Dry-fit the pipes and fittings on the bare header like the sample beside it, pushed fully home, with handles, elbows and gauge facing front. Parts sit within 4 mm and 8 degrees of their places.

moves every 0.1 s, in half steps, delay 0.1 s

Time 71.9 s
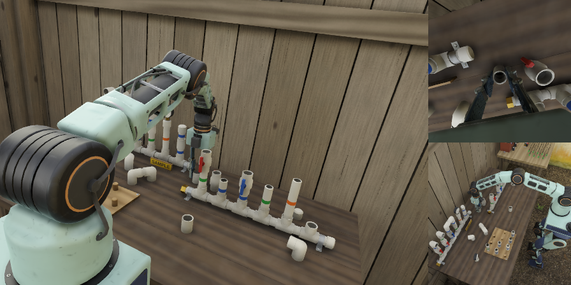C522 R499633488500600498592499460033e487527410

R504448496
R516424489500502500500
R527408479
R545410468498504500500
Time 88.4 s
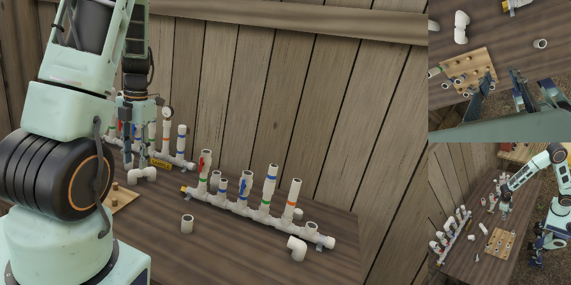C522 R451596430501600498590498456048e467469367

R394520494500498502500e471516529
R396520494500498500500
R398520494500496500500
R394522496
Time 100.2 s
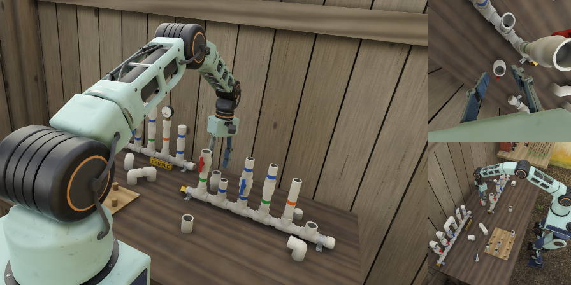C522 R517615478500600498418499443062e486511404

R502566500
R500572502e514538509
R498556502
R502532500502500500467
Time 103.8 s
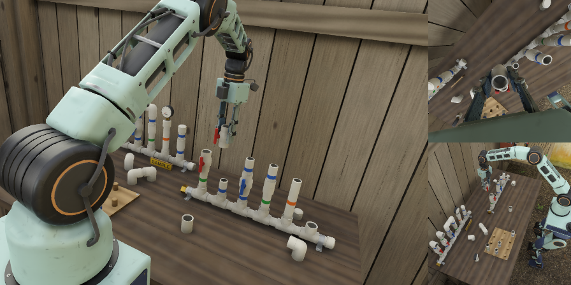C522 R519581467499600499568500427040e494491386

R507498468498464500500e515482471
R505504468500464500500
R507508468500464500500
R505512468498462500500
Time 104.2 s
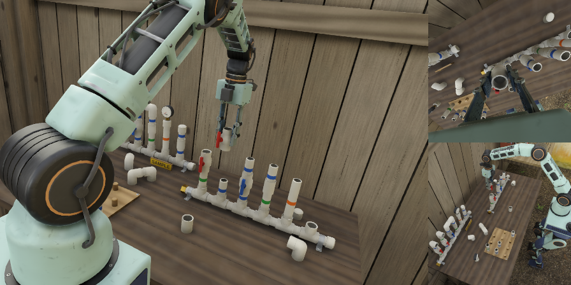C522 R521581459499600499586500449040e496487380

R505516472498464500500
R505520474500464500500
R505526478500464500500
R503530482500464500500
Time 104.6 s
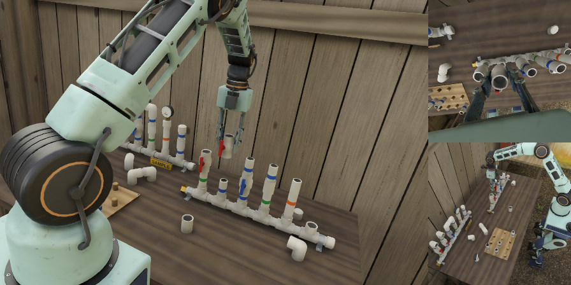C522 R522585453500600499597500475040e498484376

R501538486500466500500
R502546488500468500500
R502546492500476500500
R502542496500486500500
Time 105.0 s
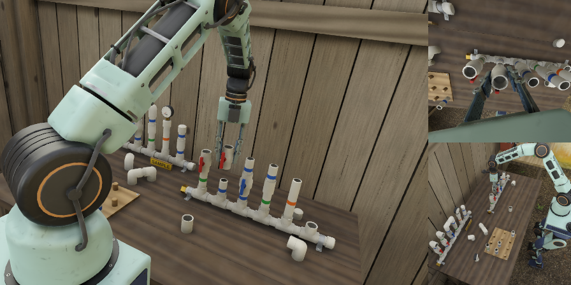C522 R522594450500600498600500500040e501485375

R502530498
R500518500
R500506500500500500500
hold
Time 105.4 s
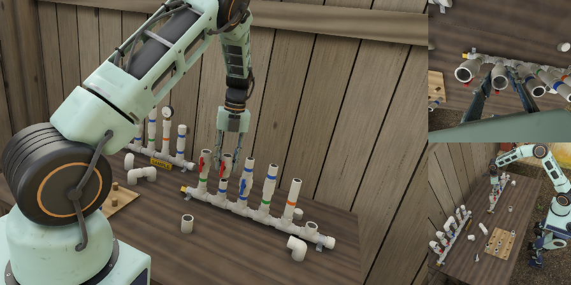C522 R522600450500600499600500504040e502488376

hold
hold
R500510500
R500522498
R500528498502498500500
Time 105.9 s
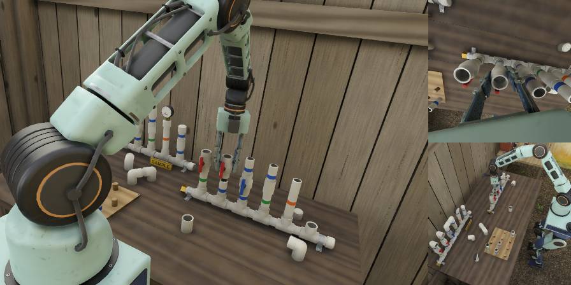C522 R522601450500600498600500504040e503488376

R500526500
R500526500
R500526500
R500522500
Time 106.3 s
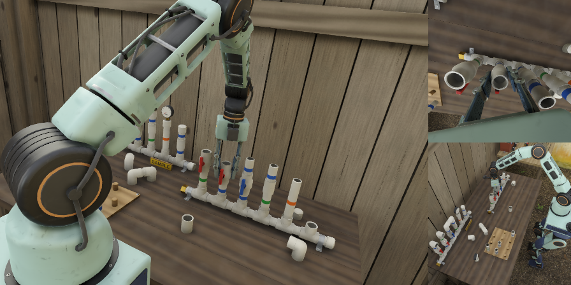C522 R522607450500600499600500505040e504490378

R500514500
R500506500
R500506500
hold
hold
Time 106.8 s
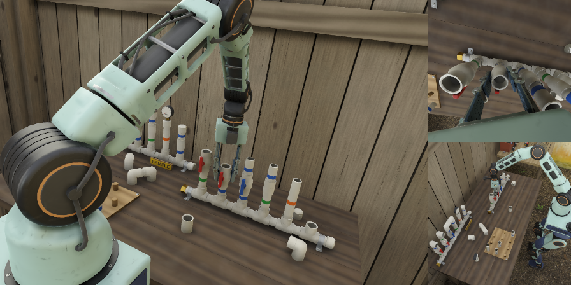C522 R522609450500600499600500504040e504491379

hold
R500504500500500500516
R500502500
R500498500
R500494500
R500490500
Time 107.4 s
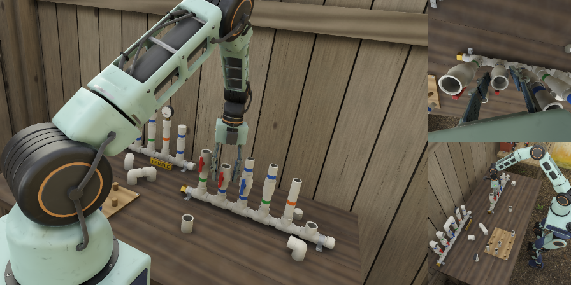C522 R522610450500600499600500504056e504491379

R500472500
R500448500
R498420500500502500500
R490402502500504500500
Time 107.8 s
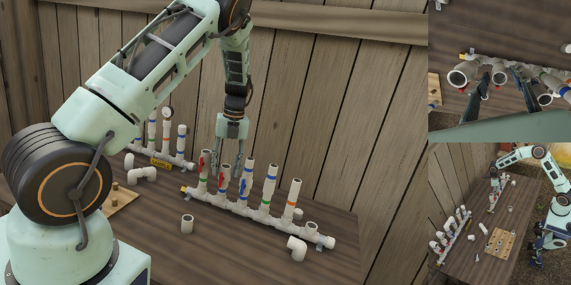C522 R522603450500600499600500505056e503488377

R466408511500512500500e473472483
R439426523498522500500
R417456531498530500500
R403480536500534500500
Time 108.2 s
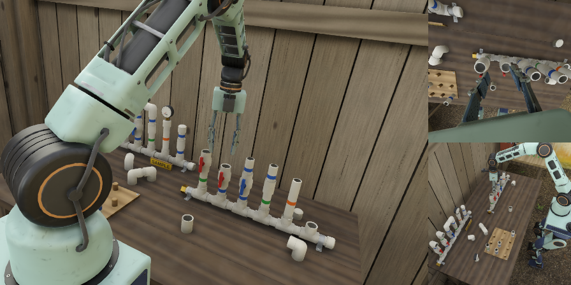C522 R515584452500600499600500495056e496482373

R397498536500536500500
R395510536500536500500
R397516536500534502500
R399516536500536502500
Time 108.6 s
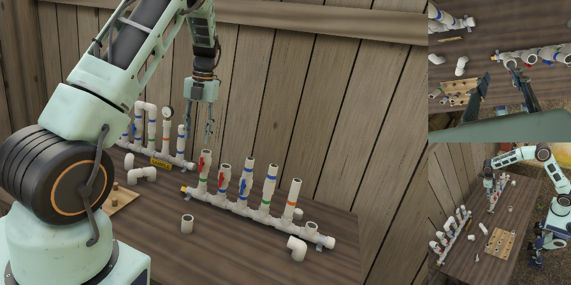C522 R493582460501600499595499469056e486481379

R399518536500536500500
R399526536500536500500
R401538534502536500500
R411548532502536500500
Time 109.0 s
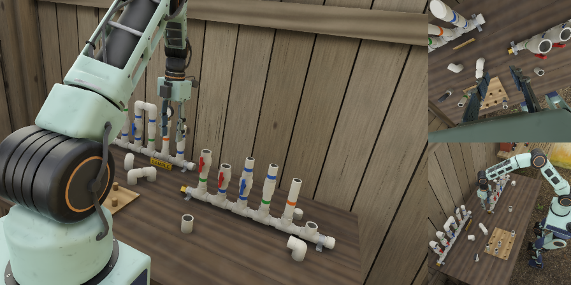C522 R471587468500600498583499444056e476485388

R419560529502536502500
R429576527502536502500e470544543
R449588520500530500500
R465590513500524500500
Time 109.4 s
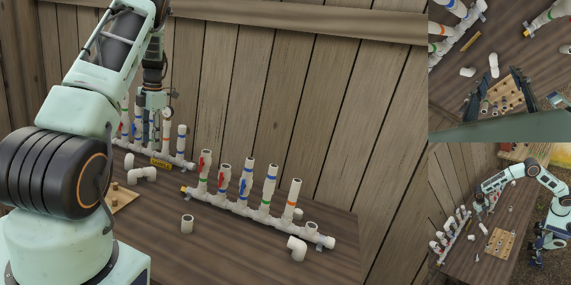C522 R453600475500600498564499423056e467493397

R480578509502516502500
R492556502
R500534500
R500518500
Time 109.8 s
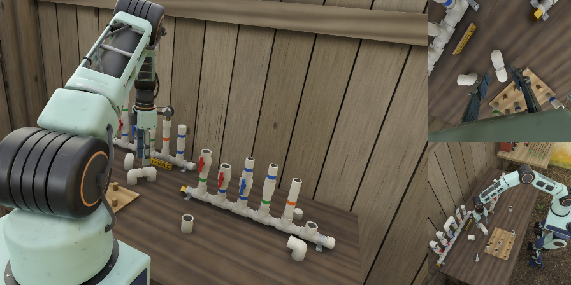C522 R448617477500600498554499416056e463502404

R500508500
hold
hold
hold
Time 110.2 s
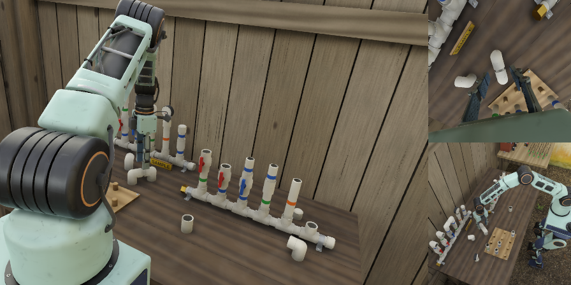C522 R448620477500600499554499416056e463503404

R498514498
R498532498498502500500
R500548500
R500554500
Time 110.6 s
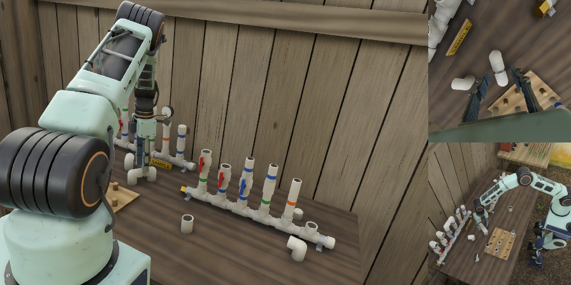C522 R447624477500600498554498416056e463505406

R500540500
R500524500500500498465
hold
R500498500
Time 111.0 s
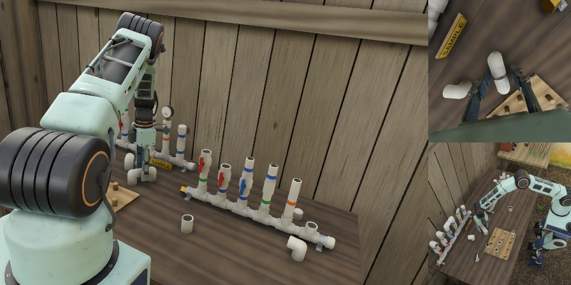C522 R447632476500600497554498416054e462510408

hold
R500492500
R500474500
R502448498
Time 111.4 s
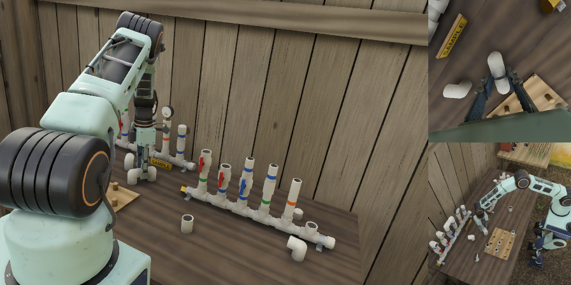C522 R447630477500600497554497416033e462510408

R508420496500506500500
R516400493500512500500
R526396491500518500500
R535402487500522500500e520448461
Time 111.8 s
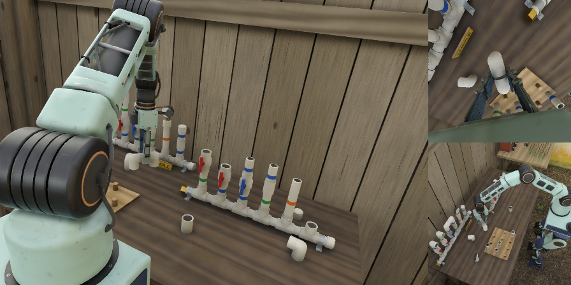C522 R450612476500600498548498412033e463500403

R545408482498524500500
R559412480498526500500
R571422475500526500500
R577434471500526500500
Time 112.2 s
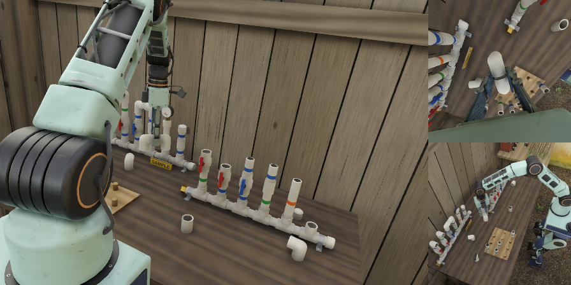C522 R461592472500600498531498405033e467489393

R585444468498526500500
R591454466498526498500
R593464464500524498500
R595470464500524498500
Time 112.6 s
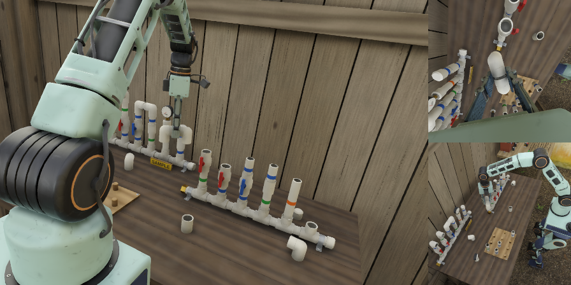C522 R480580464500600498511498401033e473481384

R599476464500526500500
R599482466500526500500
R601484464500524498500
R599486462498526498500
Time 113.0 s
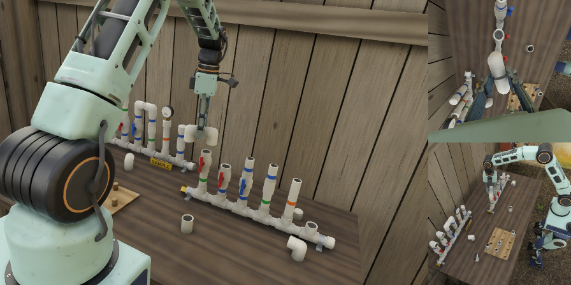C522 R502576456499600499492498400033e478477378

R599486462500526500500
R601486464500524498500
R601484464500524498500
R597486464500524500500e540508490
